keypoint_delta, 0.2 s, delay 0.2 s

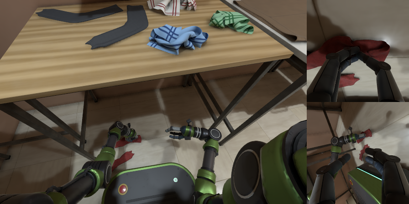R 101 761 312, -80 57 18, 56 82 -13, 34, tips 0 -26 145, 12 25 147, -12 25 147. L -169 1022 364, 0 100 0, 100 0 9, 0, tips 0 5 142, 12 -5 144, -12 -4 145. Base. Head -9 54. Camera 1042, 0 81 58, 100 0 0

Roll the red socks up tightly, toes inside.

R500500500498496501503504500t500500500i500500500m500500500 L500503500t500503502i500498502m500499501 B500500500 E500500
